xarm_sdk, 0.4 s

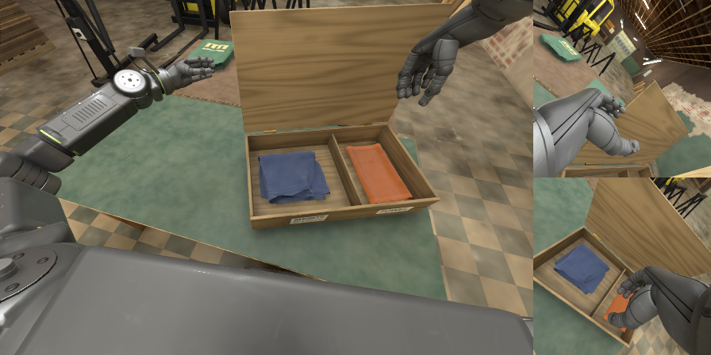R 442 -206 488, -33 -8 -94, 91 22 -34, 33, tips 12 16 105, 18 62 106, 4 63 105, -11 63 102, -23 65 92. L 627 245 415, 24 -97 0, -96 -24 14, 48, tips 12 -9 104, 18 -69 105, 3 -70 105, -11 -70 102, -23 -72 92. Base. Head 8 58. Camera 122 10 675, 52 7 -85, 14 -99 0
right.set_servo_cartesian([442.0, -205.8, 488.2, -160.1, 0.0, 103.7])
right.set_gripper_position(351)
right.move_thumb(12.4, 16.4, 104.5)
right.move_index(17.6, 61.9, 105.7)
right.move_middle(3.8, 62.8, 104.9)
right.move_ring(-10.9, 63.0, 102.2)
right.move_little(-23.4, 64.5, 91.7)
left.set_servo_cartesian([627.3, 245.1, 415.3, 88.7, -82.2, 15.4])
left.set_gripper_position(508)
left.move_thumb(12.3, -8.7, 104.2)
left.move_index(17.7, -69.4, 105.3)
left.move_middle(3.3, -69.6, 105.3)
left.move_ring(-10.7, -70.0, 101.9)
left.move_little(-22.7, -72.4, 91.6)
base.move(0.0, 0.0, 0.0)
head.move(7.9, 57.9)

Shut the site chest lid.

right.move_thumb(12.5, 16.2, 104.5)
right.move_little(-23.4, 64.7, 91.7)
left.set_servo_cartesian([702.3, 254.3, 414.9, 89.9, -79.2, 14.7])
left.set_gripper_position(507)
left.move_index(17.7, -69.6, 105.3)
left.move_middle(3.3, -69.6, 105.2)
left.move_ring(-10.7, -70.1, 101.9)
left.move_little(-22.6, -72.4, 91.6)
base.move(-0.1, 0.1, 0.0)
